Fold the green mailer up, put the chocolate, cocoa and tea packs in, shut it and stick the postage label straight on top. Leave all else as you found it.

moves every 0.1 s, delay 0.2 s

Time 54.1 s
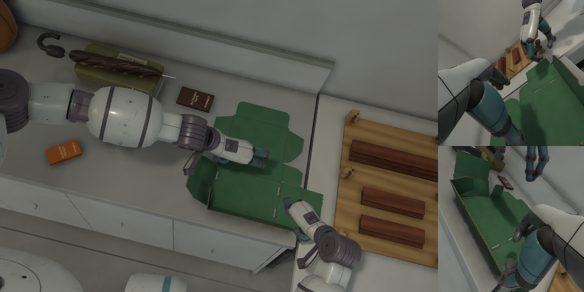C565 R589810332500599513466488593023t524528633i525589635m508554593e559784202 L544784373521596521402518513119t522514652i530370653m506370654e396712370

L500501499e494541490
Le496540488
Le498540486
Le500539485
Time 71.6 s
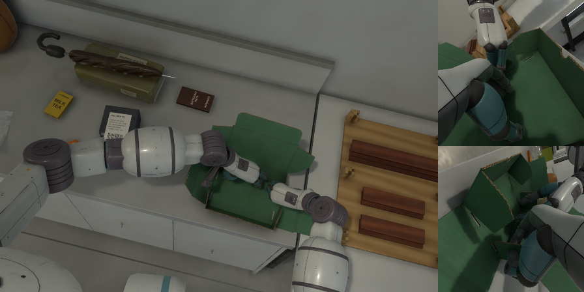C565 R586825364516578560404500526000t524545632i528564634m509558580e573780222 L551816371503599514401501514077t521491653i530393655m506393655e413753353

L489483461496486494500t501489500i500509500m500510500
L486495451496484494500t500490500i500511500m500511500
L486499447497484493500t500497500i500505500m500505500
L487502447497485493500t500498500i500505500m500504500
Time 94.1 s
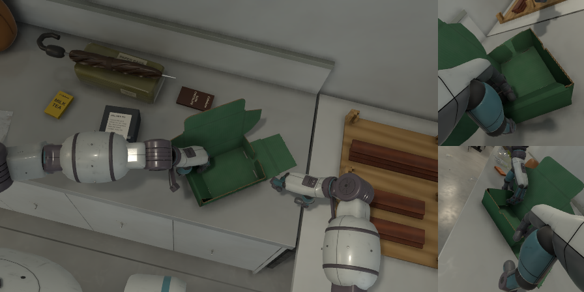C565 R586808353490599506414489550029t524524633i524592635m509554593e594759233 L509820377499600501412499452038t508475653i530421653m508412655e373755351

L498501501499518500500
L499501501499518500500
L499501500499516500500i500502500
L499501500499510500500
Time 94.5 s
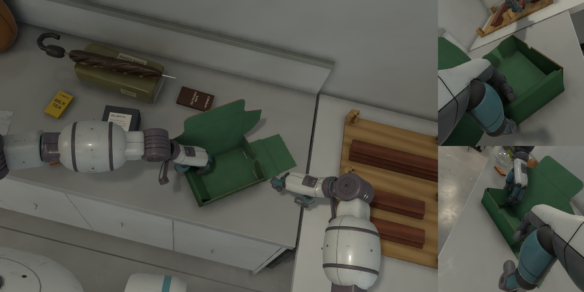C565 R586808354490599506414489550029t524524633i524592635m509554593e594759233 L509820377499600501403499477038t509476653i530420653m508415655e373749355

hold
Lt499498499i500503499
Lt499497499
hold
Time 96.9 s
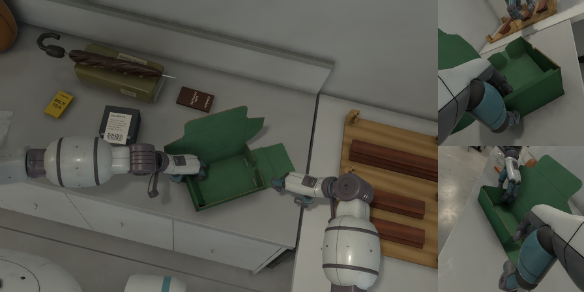C565 R586808353490599506414488550029t524524633i524592635m509554593e594759233 L506822372512599504407513466022t522461652i530419654m505419654e362760346

L502508500498500507500
L503509501497500510500
L503511501496500511500
L503512501496500512500t503469488m500511496
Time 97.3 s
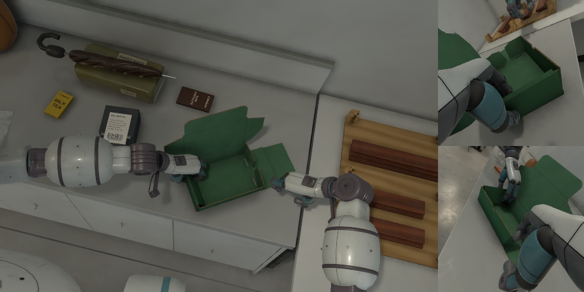C565 R586808353490599506414489550029t524524633i524592635m509554593e594759233 L506822372507600503406508466022t522462652i529420654m506419654e366757348

L502514501496501513500
L497514505497506510500
L490514510498513506500
L485514516499517503500
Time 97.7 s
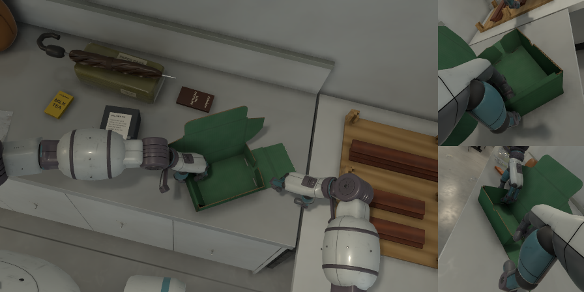C565 R586808353490599505414489550029t524524633i524592635m509554593e594759233 L507822372494600498406493467022t522465653i529423653m506422652e374753353

L481514520499519503500
L480514521500519503500
L481514520500519503500
L481514520500520503500
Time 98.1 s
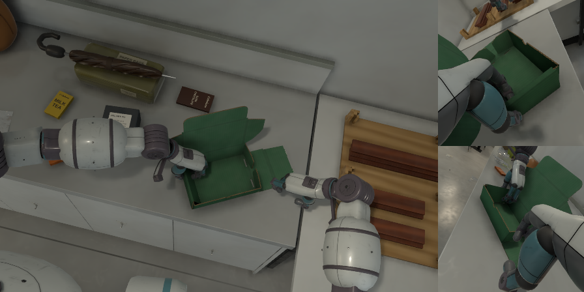C565 R586808353490599506414488550029t524524633i524592635m509554593e594759233 L504822377492600499401492492021t527464653i529422653m506423652e372747356

L482514519500520503500e505492505
L485514515500514504500
L490514509500507504500
hold
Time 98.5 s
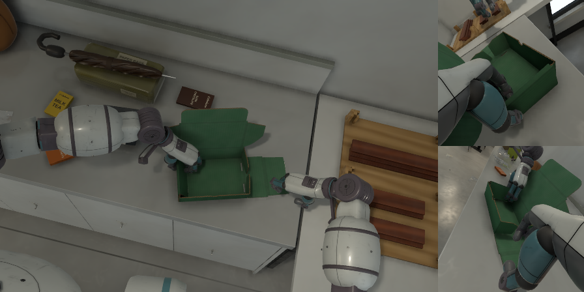C565 R586808353490599506414488550029t524524633i524592635m509554593e594759233 L498822383493600502402493518021t528463652i529421653m505423652e372743358

hold
R495505518499494498500t500499501i500502501e507494520
R489510533499488497500t498496507i499505507e508495541
R487513542498486496500t496495509i498503507
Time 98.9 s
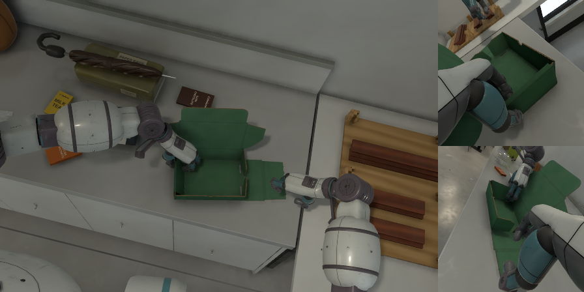C565 R586808353490599506414489550029t524524633i524592635m509554593e595759236 L498822384493600502402492521021t528463652i529421653m505423652e372743358

R487515542498486496500t498496507i498504507e492510555
R488517538499485496500e481520555
R490529528499484495500e479520547
R494540517498484495500t500499501
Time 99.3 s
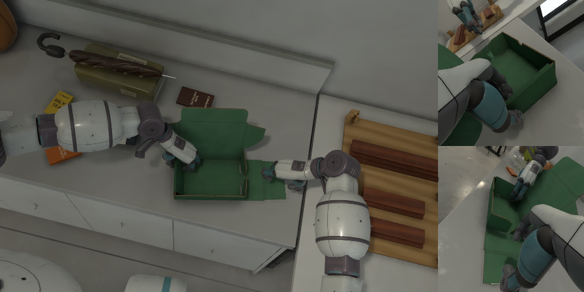C565 R580814370495600502405494531037t521519642i523597644m509554593e591762259 L497822384493600502402492521021t528463652i529421653m505423652e372743358

R498536508499490497500t500499501
R500524504 Lt498477492i501514496m501505498
R500519501500500499500 L495511503t499493498i500504499m500501499
R500516501 L496509503500501502500t500501500i499500500m500499500
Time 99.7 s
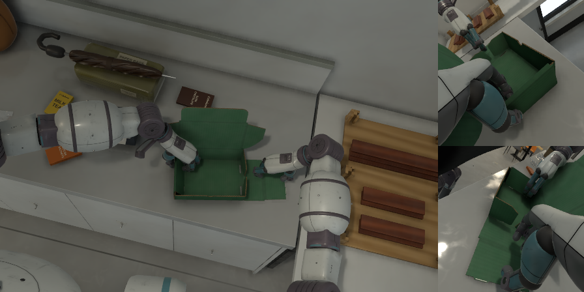C565 R577828375499600500401499513038t522518643i522598645m509554593e586767269 L498822384493600502402492521021t528463652i529421653m506423652e372743358

R500510502 L497508502i499500500
L498505502500500501500t499501500i500499500m500499500
R500506501 L499503501m500499500
L499501500t499503500i501498500m500497500
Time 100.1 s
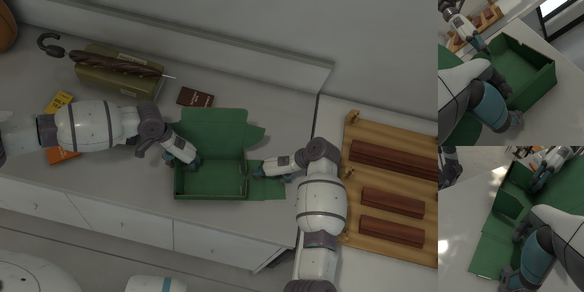C565 R577832375500600500401500513038t522518643i522598644m509554593e585768269 L497822384493600502403492521025t529465653i528418653m505421652e372743358

L500499500500500500500t497507500i501494501m500492501
L501498498500499498500t495507500i501492501
L500497492499495494500t495505500i501492501m500494501
L499496486498491489500t496501500i501494501m500498501
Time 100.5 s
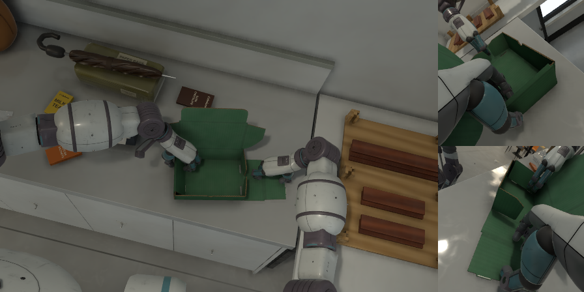C565 R577832376500600500401500513038t523518643i523598644m509554593e585768269 L498822384493600502402493520035t527470653i529413654m505416653e371743358

L498496483498489486500i501496501m500499501
L498496482498489485500i500501501
L499496482498489485500i500504500
L499499484498490489500i500503499m501500500
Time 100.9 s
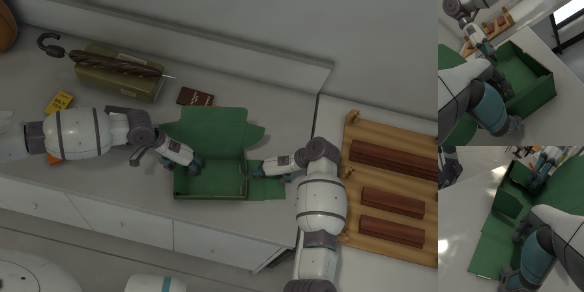C565 R577832376500600500401500513038t523518643i522598644m509554593e585768269 L498819378509600501401509508043t522472653i530406655m505411654e359750351

Rt498500500 L499510491499494501500t499501500i500504499
Ri499501501 L500518498499498510500i500505500e513498506
L500515502499499509500t499502500i500504500
L497511501t500495500i500502500m500503500
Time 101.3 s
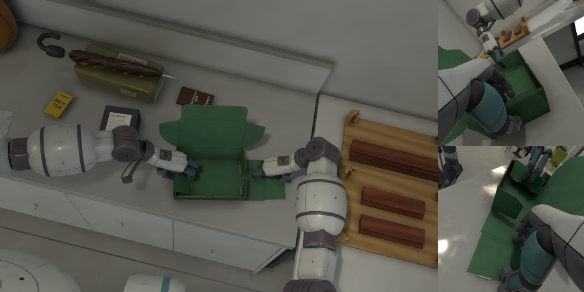C565 R577832376500600500401500513038t522518643i522598644m509554593e585768269 L498820372517599501401517496042t522472653i530410654m506410655e356754348

L493509501500500501500m499503499
Rt499499501 L493509501500500500500
L494509501t500498500m500505499
L494508501500500501500i500505499m500507499
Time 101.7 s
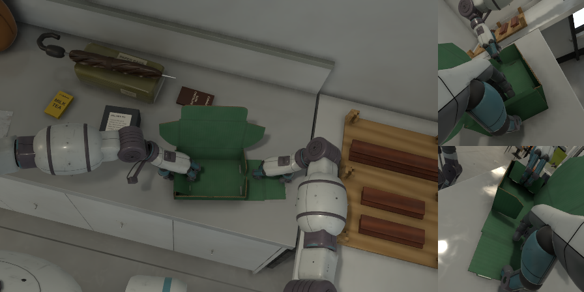C565 R577832376499600500401499513038t522518643i522598645m509554593e585768269 L498821372513599501401513496041t521469653i530409655m506407655e356753348

Rt500499501 L493508501m500506499
L493509501
L495510502499500507500
Rt500498501 L497511502499500511500
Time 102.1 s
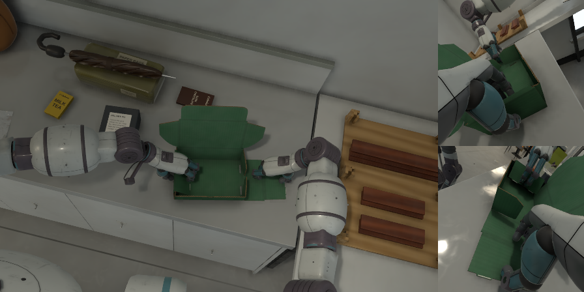C565 R577832376500600500401500513037t522519643i522598645m509554593e585768269 L497822372515599501401515496042t522468653i530407654m506405655e354754347

L498512501499500514500
Rt500498500 L497514501499499515500i500506500
L497517501499499515500
L495518502499500514500
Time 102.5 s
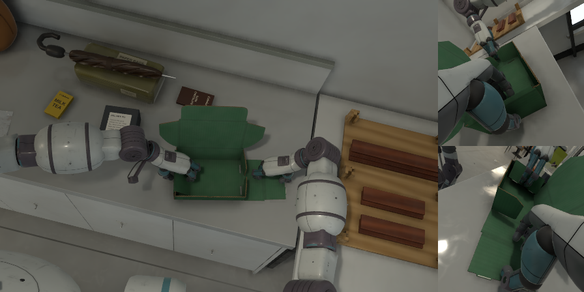C565 R577832376500600500401500513038t522518644i522598645m509554593e585768269 L498821372505600501400505496041t522468653i530408654m506405654e361751351

L494518502499500511500
hold
hold
R500503501t501497501
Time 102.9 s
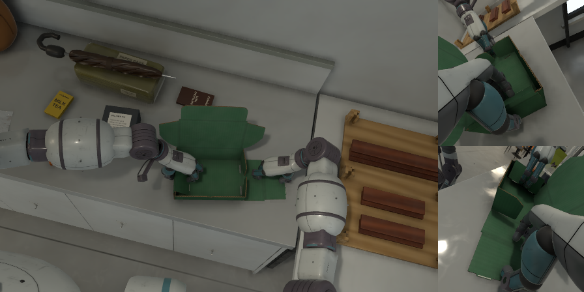C565 R577832375499600500401499513038t522518643i522598645m509554593e585768269 L498821372495600501400495496042t521470653i530409654m505406654e365749353

R502491501 L494514501499499505500
R504477501 L496509501499500503500
R506465501t500501500 L498504500499500502500
R505462499t499500503i499501503 L499500500500501501500
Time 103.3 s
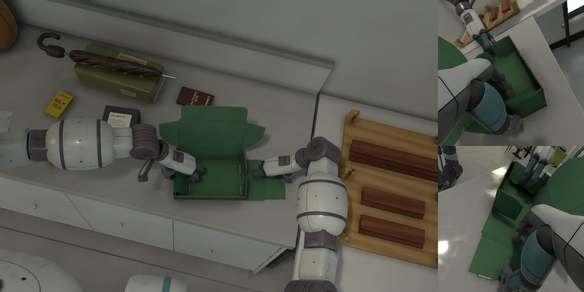C565 R578828375500600500401500513041t523516644i522599645m509554593e587766269 L499821372496600501400496496042t521470653i530410654m505407654e364749353

R499460490t499497507i499503507 L498500501500503501500t500497499
R493458481t500497507i499504507 L498501503500505502500
R483464475501503502500t502498505i500502504 L498501503499506502500t500495499e505491505
R474473473502507504500t500500502 L498502502499507501500
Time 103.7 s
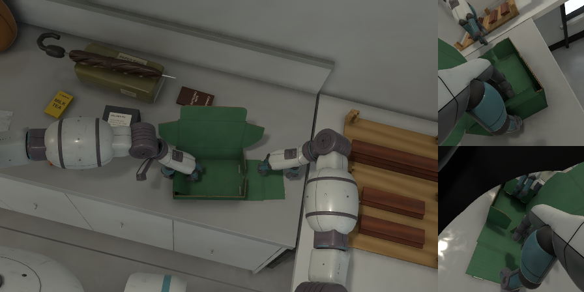C565 R578810372500600501401500513045t522513650i521603652m509554593e592761264 L498820373496600502400496501042t522472653i530411654m506409655e364748354

R466485474503512506500t499500501 L498502502500507500500t500493499i500504500m500503500
R462492476505515508500 L498502503500507501500t499492498i500505499
R460497477505516509500 L498502503499507501500
R461497478505516508500 L498502503499508501500t498490498i500507499m500504499
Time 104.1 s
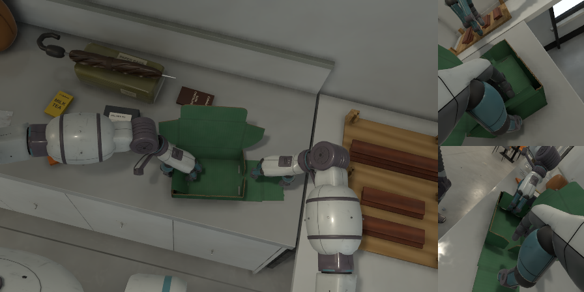C565 R565800362494600507404492528045t521513652i521603653m509554593e593762246 L497820375496600502401496510040t523471653i530411655m505410655e365746355

R461498478506516508500 L498502502500508500500
R460497477506516508500 L498502503500507500500t498489498i500507499m501504499
R459498478506516509500e461528454 Lt498488498i500508499m501504499
R459499480506515508500e456528457 Lt499487497i500509498m501505499
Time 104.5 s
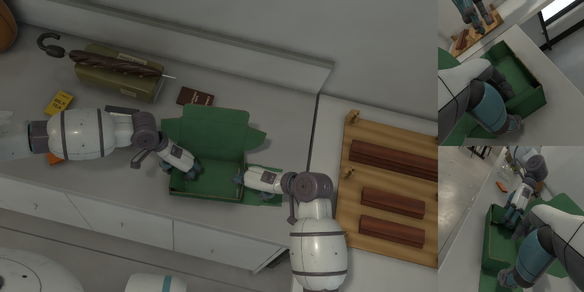C565 R549798353486598517415480549046t521513652i521603653m509554593e584771225 L496820376497600502402496521038t523470653i529412655m505411655e366746356

R458503485506515508500
R457505490506516508500 Lt499485497i500510498m500506499
R457511495506516508500
R457513499506516507500e437528474 Lt499483496i500510498
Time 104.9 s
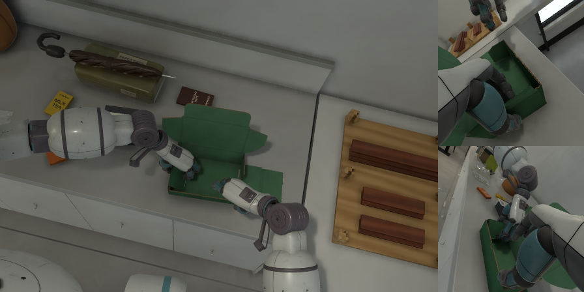C565 R531798346480594528432466565046t521513652i521603653m509554593e565782208 L496821376497600502402496522037t522470653i529413654m506412654e367745356

R457514501506516507500e430527476
R457514502507516507500e423524478 Lt500486497i500508498m500504499
R458515504507516507500e420519481 Lt500495499i500503499m500501499
R459518509506515507500e432513485 Lt500501500i500499500m500499500
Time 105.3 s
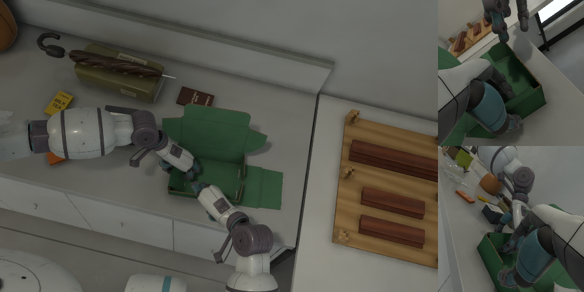C565 R513803346479589541453454575046t521513652i521603653m509554593e537793197 L496820376497600502402496522036t522469653i529414654m506413655e366746356

R462522518504510505500e471506499
R468525524e497506512 Lt500501500i500499500m500499500
R482517519e501506513 Lt500501500m500499500
Re501502506 Lt500503500i500497500m500497500
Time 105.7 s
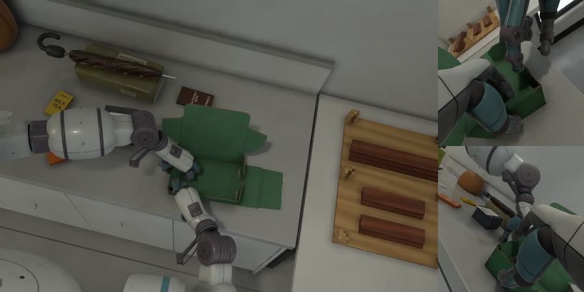C565 R496811353479585549468447578046t521513652i521603653m509554593e520798196 L496820376496600502402496522040t522471653i529411654m506411655e367746356

Lt500506500i500494500m500495500
Lt499506500i501494500m500496500
Lt499504500i501495500m500498500
Lt500501500
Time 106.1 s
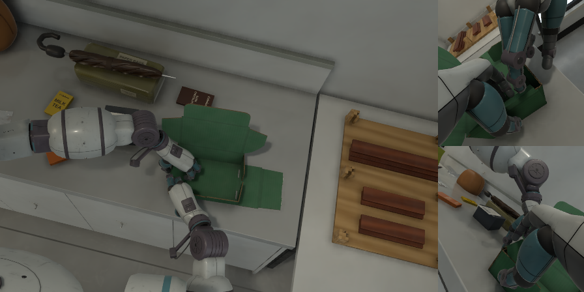C565 R495813354479585549467447578046t521513652i521603653m509554593e520798197 L496821376496600502403496522050t522477653i529406654m506407655e367745356

hold
R500502500 Lt500499500i500502500
hold
hold
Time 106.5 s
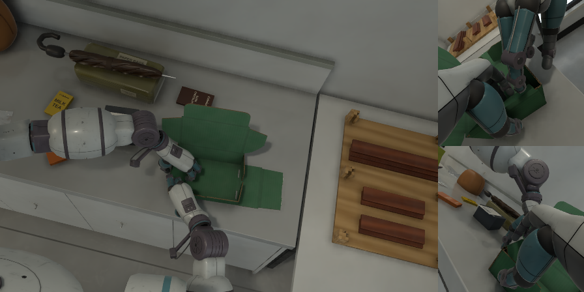C565 R495813354479585549467447578046t521513652i521603653m509554593e520798197 L496821376496600502403496522052t521478653i530404654m506406655e367745356

hold
Li500502500
R502504499500497500500
R505510497500491500500
R507514497499490500500
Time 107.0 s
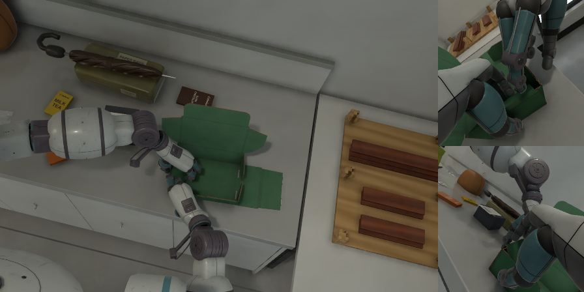C565 R495813354479585549466447578046t521513652i521603653m509554593e523798197 L496821376496600502403496522051t521477653i530406654m506406655e367745356

R506515499
R502515500
R500517499 Li500500501
R500518500
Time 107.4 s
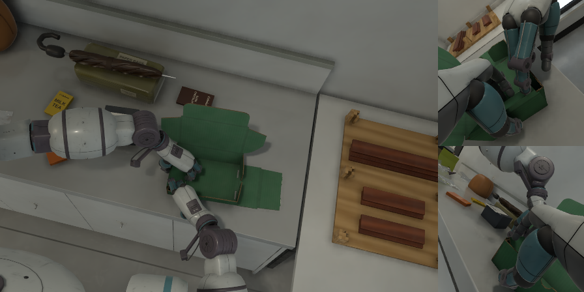C565 R497818353474584547460446574047t521513652i521607653m509554593e536794198 L497821376496600502403496522051t521477653i530407654m506406655e367745356

R501516502i500492501
Ri501487501
R501512504496500498500i501485501
Ri501482501
